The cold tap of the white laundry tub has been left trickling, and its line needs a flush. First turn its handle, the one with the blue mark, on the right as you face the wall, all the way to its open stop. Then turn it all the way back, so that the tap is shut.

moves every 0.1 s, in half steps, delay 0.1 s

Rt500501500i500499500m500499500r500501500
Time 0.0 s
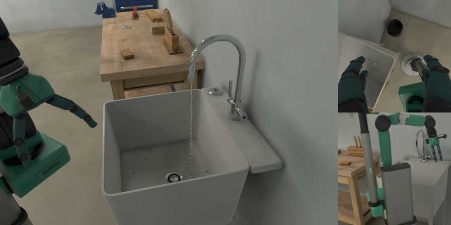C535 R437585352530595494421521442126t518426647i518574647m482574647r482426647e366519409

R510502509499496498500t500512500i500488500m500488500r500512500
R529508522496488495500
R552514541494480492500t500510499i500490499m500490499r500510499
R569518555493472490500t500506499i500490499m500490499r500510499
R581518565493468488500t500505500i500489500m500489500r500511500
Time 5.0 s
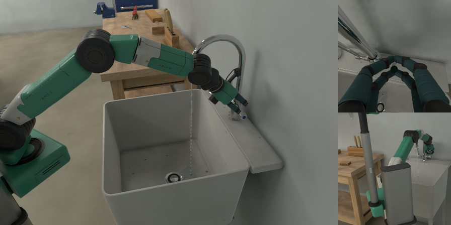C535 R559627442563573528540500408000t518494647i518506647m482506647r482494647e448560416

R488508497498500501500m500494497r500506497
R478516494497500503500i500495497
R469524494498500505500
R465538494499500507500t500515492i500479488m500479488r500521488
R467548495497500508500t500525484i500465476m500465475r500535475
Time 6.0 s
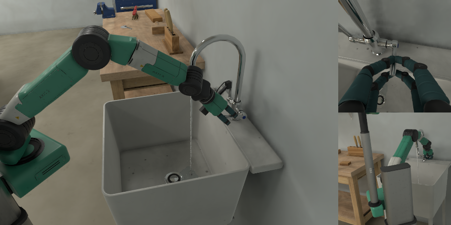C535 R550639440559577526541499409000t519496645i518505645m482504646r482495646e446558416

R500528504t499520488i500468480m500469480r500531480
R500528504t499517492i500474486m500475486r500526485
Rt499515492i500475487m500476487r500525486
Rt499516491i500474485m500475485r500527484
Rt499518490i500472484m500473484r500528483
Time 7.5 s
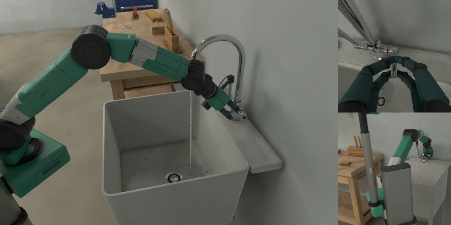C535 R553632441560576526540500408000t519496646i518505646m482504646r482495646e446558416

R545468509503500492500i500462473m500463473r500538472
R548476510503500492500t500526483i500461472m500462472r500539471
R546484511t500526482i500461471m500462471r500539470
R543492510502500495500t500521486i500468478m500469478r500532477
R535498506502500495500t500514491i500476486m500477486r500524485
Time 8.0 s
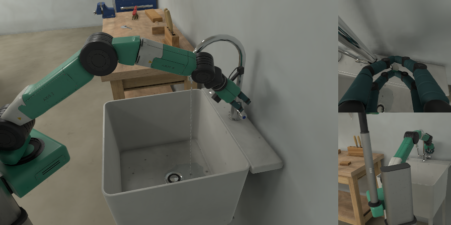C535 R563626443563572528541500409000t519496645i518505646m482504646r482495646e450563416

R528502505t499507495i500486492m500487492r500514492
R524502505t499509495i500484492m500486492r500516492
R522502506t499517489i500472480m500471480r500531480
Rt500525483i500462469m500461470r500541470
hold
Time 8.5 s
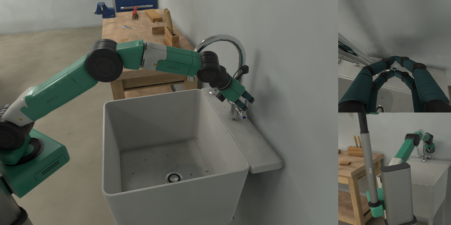C535 R565626444562573528541501409000t519499643i518502645m482504645r482494644e453568417

R519502505
R521502504i500460467r500541470
Rt498524484m500460470
hold
R519498503t499513493i500476486m500477488r500523488
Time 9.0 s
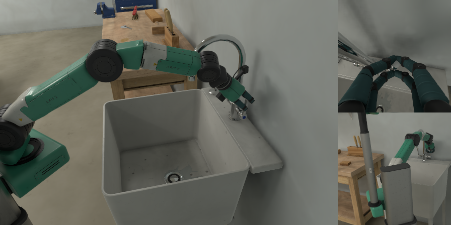C535 R565626444562573528541500409000t520499643i518505647m482504644r482494644e453568417

R512490502t500500499i500499500m500499500r500501500
R506478499t499490501i500510499m500509501r500491501
R504460500t499477502i500521498m500522501r500476501
R493450494t499467504i500531499m500535501r500461500
R481442486t499470502i500529500m500530501r500470501
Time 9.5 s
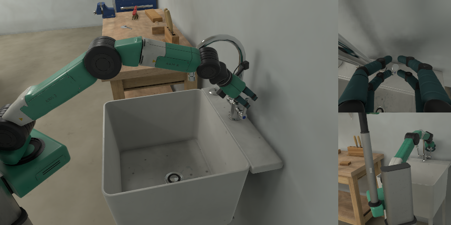C535 R566622444564571528541500409011t520488644i518514647m482513646r482485645e452566417

R465440474r500484501
R447440462r500497500
R431448451
R424456446i500501500
R430468449
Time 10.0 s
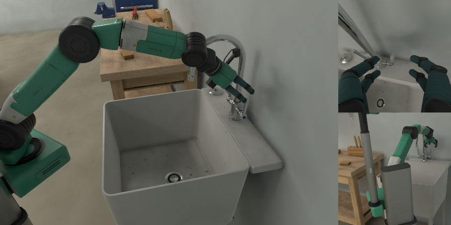C535 R554607435565571529540500409069t519458646i518543647m482543647r482457646e441551412

R441478460
R460490474
hold
R497500497
hold
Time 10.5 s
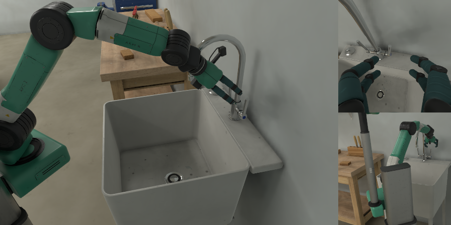C535 R543603428565571529540500409069t519458646i518543647m482543647r482458646e429540408

hold
hold
hold
hold
hold
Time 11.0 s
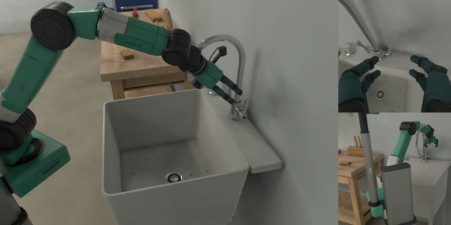C535 R543603428564571529540500409069t519458646i518543647m482543647r482458646e429540408

hold
hold
hold
hold
hold
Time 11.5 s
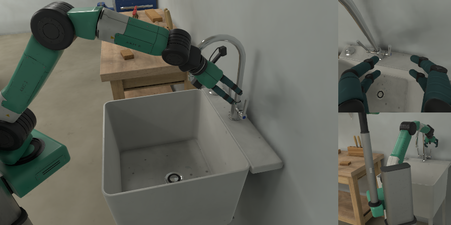C535 R543603428564571529540500409069t519458646i518543647m482543647r482458646e429540408

hold
hold
hold
hold
hold
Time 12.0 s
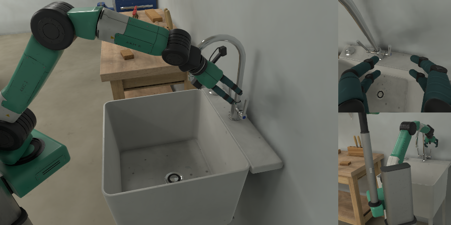C535 R543603428564571529540500409069t519458646i518543647m482543647r482458646e429540408

done
